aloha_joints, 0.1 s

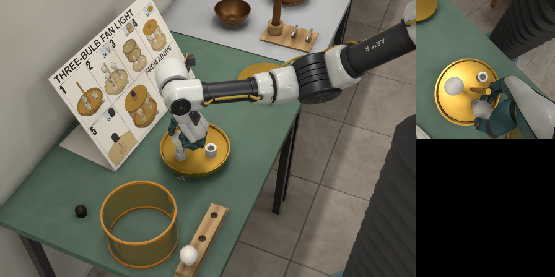R joints 26 30 67 30 -104 -149, 428 -505 105, 32 -34 -88, -67 58 -47, 33, tips 16 22 125, 24 69 125, 6 70 125, -10 43 56, -22 42 51. Torso joints 439. Base. Camera 731 347 1115, -27 -61 -75, -91 41 -1
[0.450, 0.532, 1.169, 0.518, -1.820, -2.596, 0.34, 0.016, 0.022, 0.125, 0.024, 0.069, 0.125, 0.006, 0.070, 0.125, -0.010, 0.043, 0.056, -0.022, 0.042, 0.051, 0.439, 0.000, 0.000, 0.000]

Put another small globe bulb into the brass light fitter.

[0.484, 0.530, 1.120, 0.553, -1.779, -2.261, 0.18, 0.018, 0.045, 0.118, 0.022, 0.059, 0.123, 0.006, 0.059, 0.121, -0.010, 0.043, 0.056, -0.021, 0.042, 0.051, 0.439, 0.000, 0.000, 0.000]
